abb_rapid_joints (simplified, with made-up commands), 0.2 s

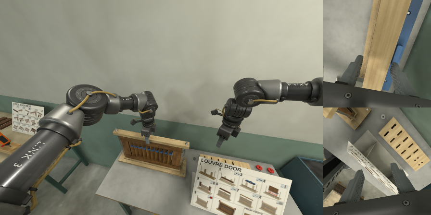R joints 119 49 -121 118 -74 13 118, 460 -350 383, 0 0 -100, 61 -79 0, 52. L joints 100 -7 -121 63 -65 22 -127, 597 20 294, 1 1 -100, 94 -33 0, 54. Torso joints 941. Base. Camera 138 -10 835, 82 -9 -56, -11 -99 0
T_ROB_R: MoveAbsJ [119.4,48.7,-121.4,118.0,-73.7,12.8,118.0], v10, fine, tool0;
T_ROB_R: g_MoveTo 51.9;
T_ROB_L: MoveAbsJ [99.6,-6.7,-120.8,63.2,-65.2,22.1,-127.0], v10, fine, tool0;
T_ROB_L: g_MoveTo 53.7;
Set_torso [940.9];
Set_base [0.0,0.0,0.0];

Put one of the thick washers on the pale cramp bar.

T_ROB_R: MoveAbsJ [119.4,48.8,-121.4,118.1,-73.7,12.8,118.0], v10, fine, tool0;
T_ROB_L: MoveAbsJ [100.4,-6.5,-120.4,63.9,-65.7,22.3,-126.7], v30, fine, tool0;
